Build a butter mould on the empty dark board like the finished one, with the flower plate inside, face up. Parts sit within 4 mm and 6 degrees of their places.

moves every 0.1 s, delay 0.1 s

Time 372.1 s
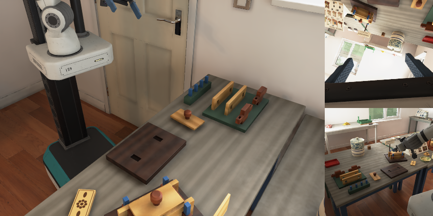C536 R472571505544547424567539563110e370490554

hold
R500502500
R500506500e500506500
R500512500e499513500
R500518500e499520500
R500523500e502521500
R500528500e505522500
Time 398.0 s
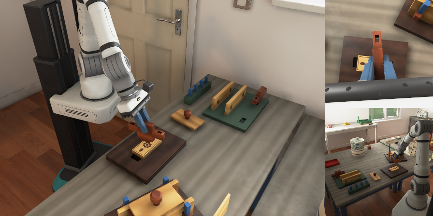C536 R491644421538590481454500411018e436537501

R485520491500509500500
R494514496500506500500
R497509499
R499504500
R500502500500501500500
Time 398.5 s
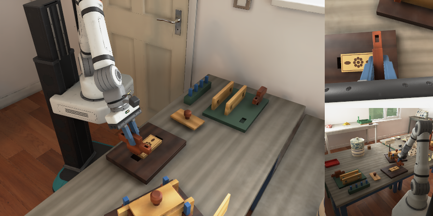C536 R483653416535591476442500418018e437538496

hold
hold
hold
R500504501
R501507501499501500500
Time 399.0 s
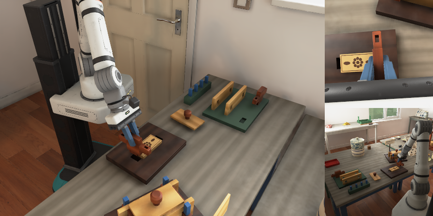C536 R483653416534591476441500419018e437539496

R501510501
R500510501
R500510501
R500509500
R500508500
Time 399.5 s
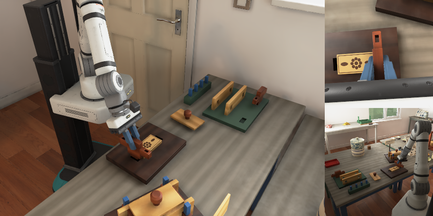C536 R483658417534590475441500420018e438540494

R500509500
R500508500
R500506500
hold
hold
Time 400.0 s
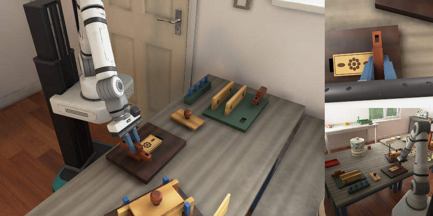C536 R483662417534591475441500420018e439541491

hold
R500500500500500500515
hold
hold
hold
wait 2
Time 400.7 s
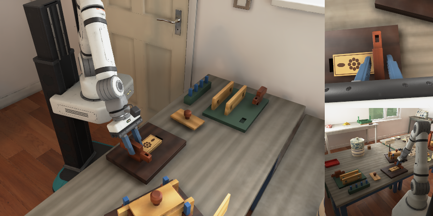C536 R483662417534591475441500420033e439541491

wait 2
R498493502
R495485504
R490473508
R488466511500498500505
R495463514500495501500
R506465518501491501500
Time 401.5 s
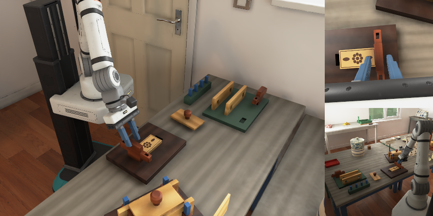C536 R480653419534590475441500419033e435537499

R522469523501488501500
R534472528501486500500
R544478531500485500500
R549484531500484500500
R552489530500484500500
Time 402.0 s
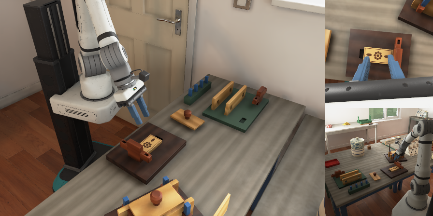C536 R491638432538591483459500409038e433534512

R553493530501484500500
R553497530501484500500
R553500530501484500500
R553503530500484500500
R554504530500484500500
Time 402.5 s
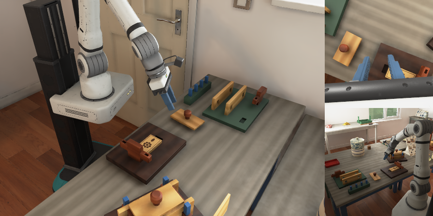C536 R517635447540592494485500401038e439535511

R553505530501484500500
R553504530501484500500
R553504530500484500500
R553503531500484500500
R552503531501484500500
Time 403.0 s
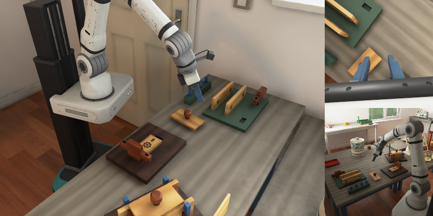C536 R543636463539592504512500401038e453539508

R552503531501484499500
R552503531500484499500
R552503531500484500500
R551503531500484500500
R551504531500485500500
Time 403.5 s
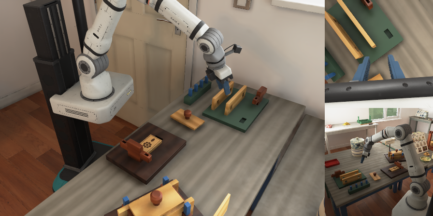C536 R569638479536592515539500408038e470546506

R551504531500485500500
R551505531500485500500
R550507530500484500500
R549509530500484500500
R547513530500485500500
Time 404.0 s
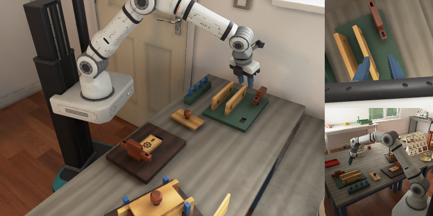C536 R594640495529593524562500422038e491561507

R544517528500486499500
R534520522500488499500
R524520516500490499500
R513516509500494500500
R505511505500497500500
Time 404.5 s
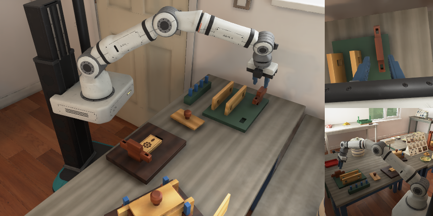C536 R613649507523593529579500438038e509582509

R501505501
hold
hold
hold
hold
hold
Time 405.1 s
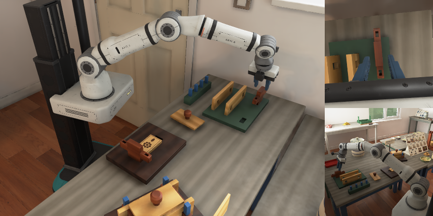C536 R614652509522593530580500440038e511585509

R501503502500499500500
R502508504500499500495
R503516506
R504521507
R505522507
R505519507
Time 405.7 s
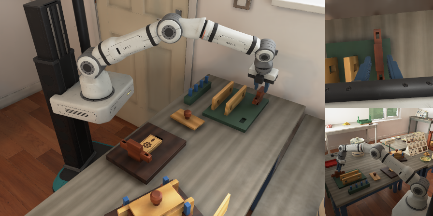C536 R615658511522593530581500441033e512588510

R503513505
R502508503
hold
hold
hold
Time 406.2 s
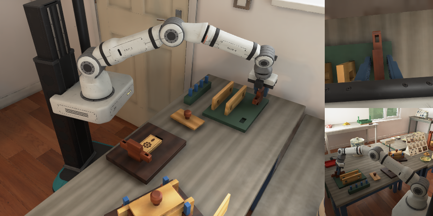C536 R617664513522593530581500441033e514591511

R499499500500500500468
hold
hold
R500500500
hold
hold
